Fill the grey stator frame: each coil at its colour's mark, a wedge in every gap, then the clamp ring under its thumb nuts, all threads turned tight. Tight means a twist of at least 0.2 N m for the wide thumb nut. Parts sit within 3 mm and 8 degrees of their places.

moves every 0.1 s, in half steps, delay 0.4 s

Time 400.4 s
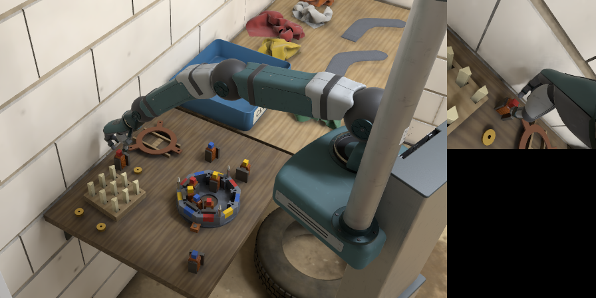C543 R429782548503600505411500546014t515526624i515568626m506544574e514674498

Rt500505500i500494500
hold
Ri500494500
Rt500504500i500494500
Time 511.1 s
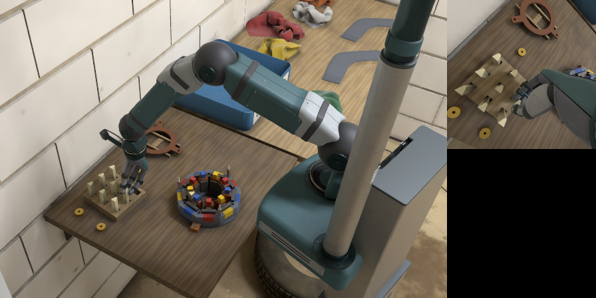C543 R442784507465580451546560565011t515530625i524555627m506557626e504658490

R500490500m500500498
R500482500
R500472500
R502466499
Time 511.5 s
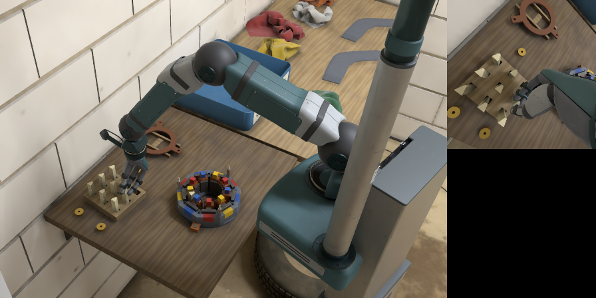C543 R442784507465580451546560565009t515529625i524553626m506554626e504658490

R516462496500498500500
R535454494500494500500
R572428490500488500500
R603408485500482500500
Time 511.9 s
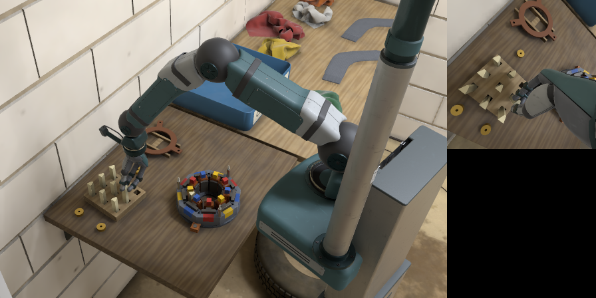C543 R442780507465580451546560565008t515531625i525554627m506555625e505655489

R623412481501478498500
R628434478499478498500
R628468478499478498500
R625500479499480498500
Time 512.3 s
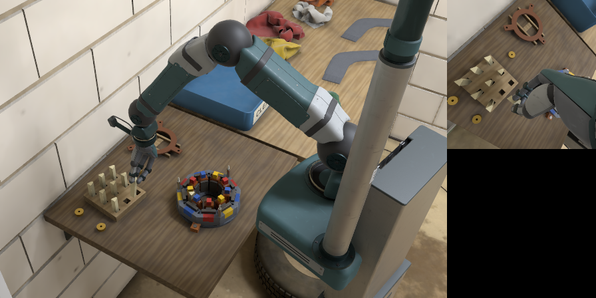C543 R452767505467580449542560568007t515532625i525553626m506555625e511643488

R618528481499482498500
R603544483500486500500
R571542488500490500500
R538528493
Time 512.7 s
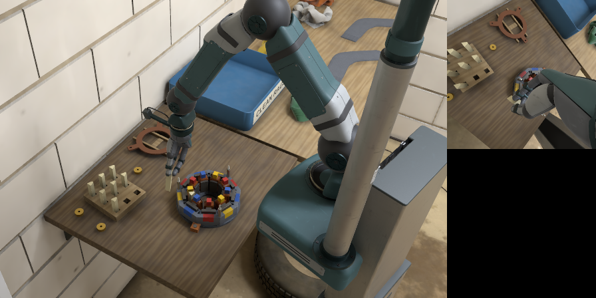C543 R479756500476580445531560574007t515532625i525553626m506555625e528624485

R513520498
R504516499
R499510502
R499506502
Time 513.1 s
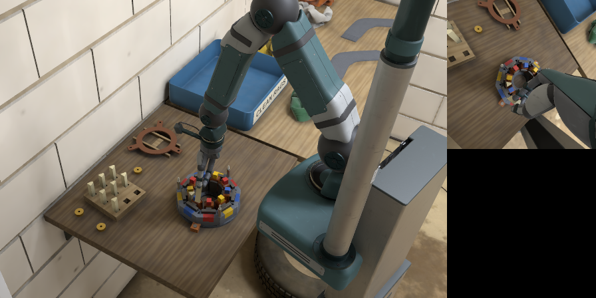C543 R498764497481580443524560576007t515532625i525553626m506555625e532622487

R500504500
hold
hold
hold
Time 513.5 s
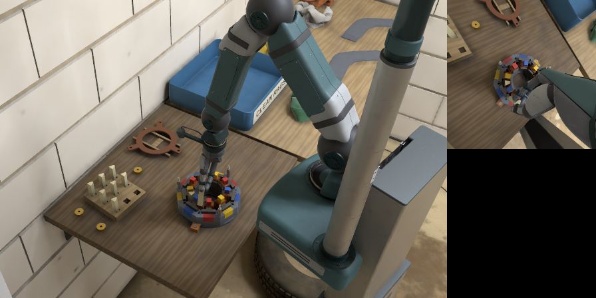C543 R499767497481580443524560576007t515532625i525553626m506555625e530624489

hold
R499502504499504498500
R498504508499506498500
R500510508
R501514504500502500500
R501516502
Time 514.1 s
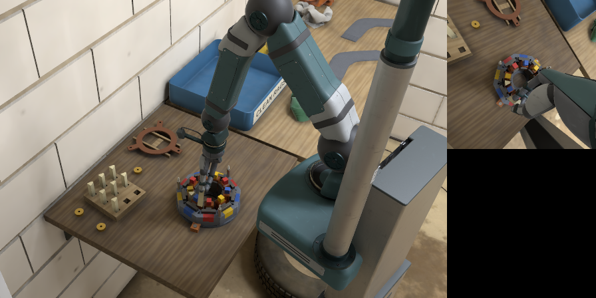C543 R499767497481580443525560576007t515532625i525553626m506555625e530624489

R501514504500502500500
R504510507
R505506510500504500500
R505506512500504500500
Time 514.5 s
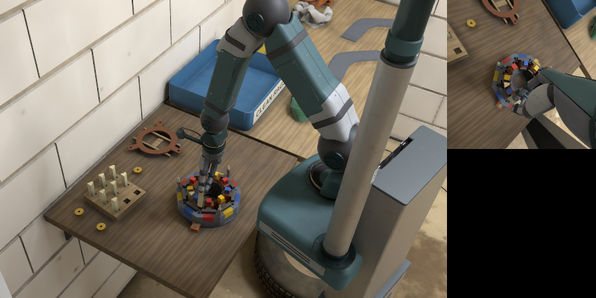C543 R499769499480580443527560575007t515532625i525553626m506555625e529626490

R503508511500504500500
R502512507
R500516500
R496522493500498500500
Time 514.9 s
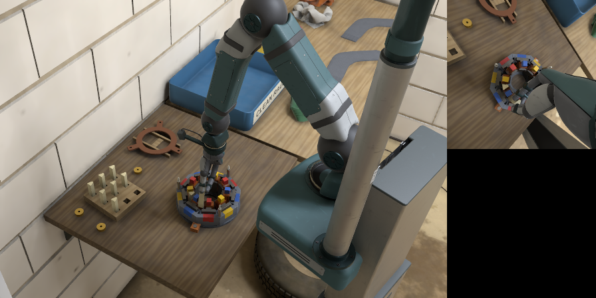C543 R499771500479580443529560574007t515532625i525553626m506555625e528628492

R495522490500496500500
R496514493
hold
hold
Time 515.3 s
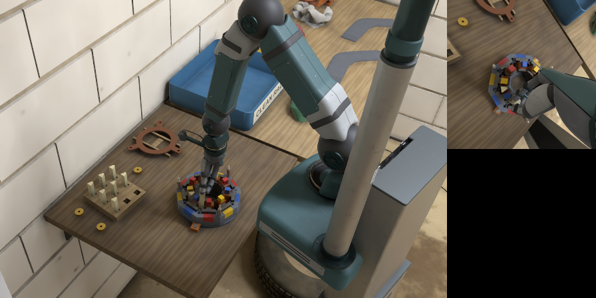C543 R500774501479580444530560574007t515532625i525553626m506555625e526630494

hold
R500502500t500504499i499497499m500499500
Rt500501499i500504500m500505500
Rt500496500i500511500m500510501
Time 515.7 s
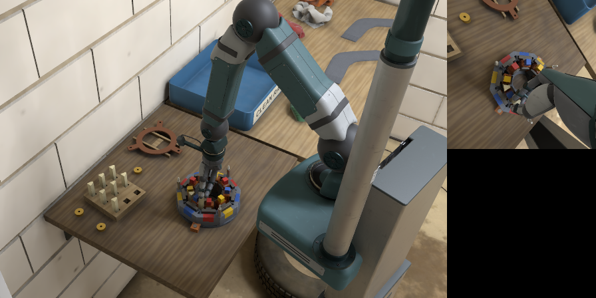C543 R499777500480580443529560574007t515532625i525553626m506555625e524632494

Rt500495500i500511499m500511501
Ri499510498m500510500
Ri500510499m500507500
Ri499509500m500506501
Ri500503501m500503501
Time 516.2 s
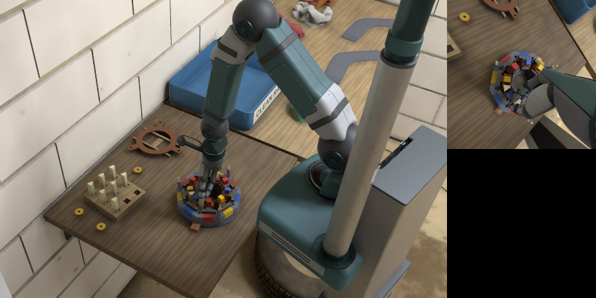C543 R499777500480580443529560574011t515532624i525557627m506559625e524632495

R501500502i500498501m500499500
R504498507500502500500
R504496507m500498500
hold
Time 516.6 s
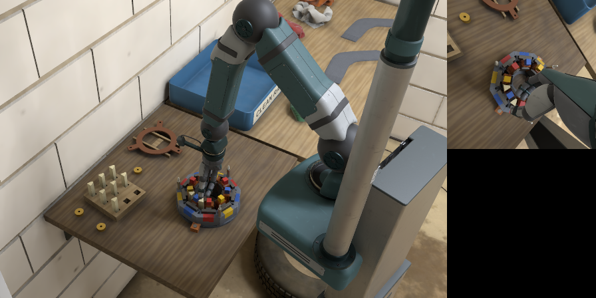C543 R499777500480580443529560574026t515528625i524569625m506569625e524632495

Rm500499500
hold
hold
R481476507500502500500
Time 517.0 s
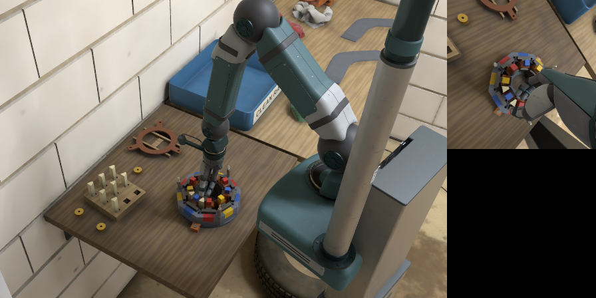C543 R499777501479580443529560574025t515527625i524567626m506568625e524632495

R457454516500504500500
R425462527500508500500
R397484536500512500500
R378498543500514500500
R376500544502514501500
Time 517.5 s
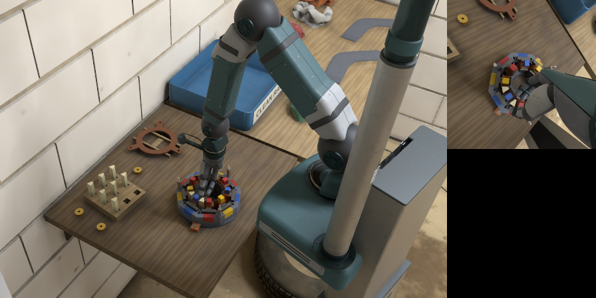C543 R498775501479580444530560574025t515527625i524567626m506567625e525631494

R378500543501514502500
R378500543501516502500
R378510543501516502500
R385520541501516502500
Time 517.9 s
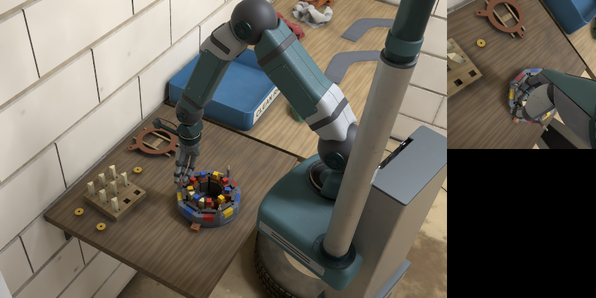C543 R478770509475580445536560571025t515527625i524567626m506567625e522633493

R411528532501514502500
R441528522
R472518510499504502500
hold
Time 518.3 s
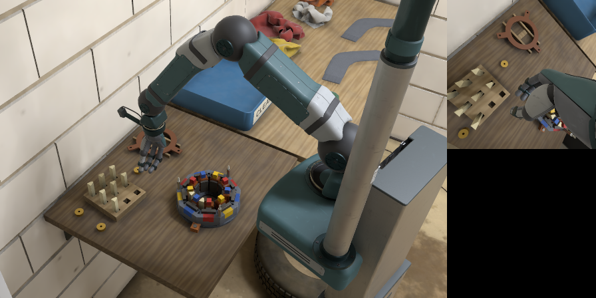C543 R452771518468580449543560567025t515527625i524567626m506567625e512646495

hold
hold
R502500501500500500500
hold
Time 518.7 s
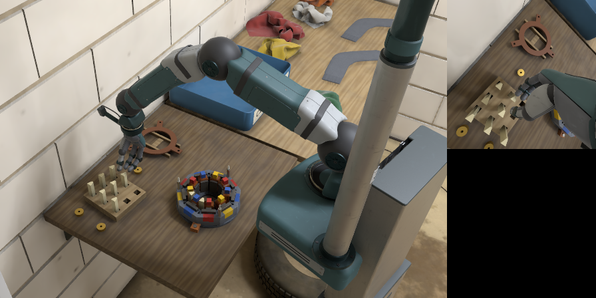C543 R438776523465580451547560565025t515527625i524567626m506567625e506659496

hold
hold
R498506501
R498516501500498500500
R499528502
